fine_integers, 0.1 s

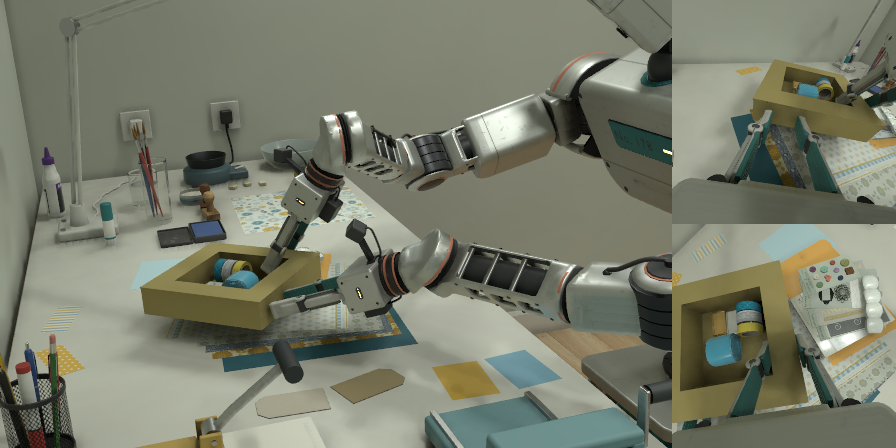R 819 -186 83, 41 -34 -85, -63 -77 0, 40. L 837 -12 74, 74 -58 -34, -62 -78 0, 40. Camera 1068 1206 605, -24 -92 -31, -96 27 -6
81859,-18622,8307,26834,-9592,7696,3956,83684,-1189,7403,21724,-7572,15276,4040

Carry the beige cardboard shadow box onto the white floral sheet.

78589,-22039,9438,26794,-9650,7695,0,81067,-5010,8423,21536,-7831,15145,4032
